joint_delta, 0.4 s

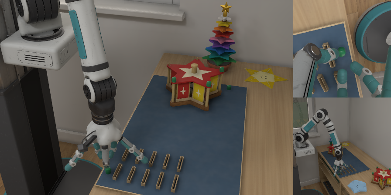R joints 41 38 123 1 20 -154, 376 -277 827, 0 0 -100, -38 93 0, 28, tips 0 -22 146, 110 -35 132, 13 18 147, -13 18 147, -113 -37 129. Torso joints 725. Base. Camera 691 -1012 1561, -21 81 -54, 97 25 0

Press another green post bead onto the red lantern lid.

R500509497497493503501t500500500i504499496m500500500r500500500l500500500
